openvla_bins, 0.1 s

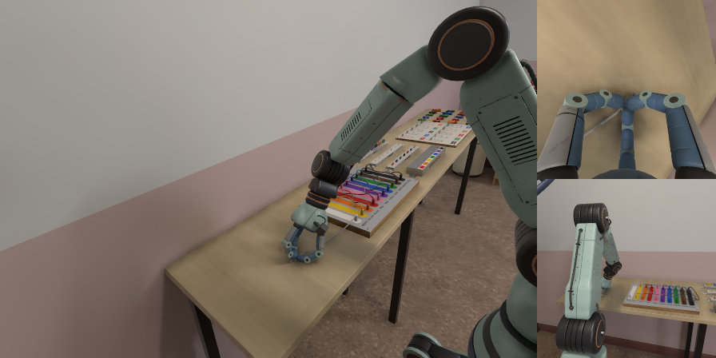R 67 206 703, -35 93 10, -87 -36 34, 5, tips 0 -11 133, 7 4 131, -9 7 133. Base. Camera 495, -9 -90 -42

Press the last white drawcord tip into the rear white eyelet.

128 128 128 128 128 128 0 128 128 129 128 128 128 128 128 128 128 128 128
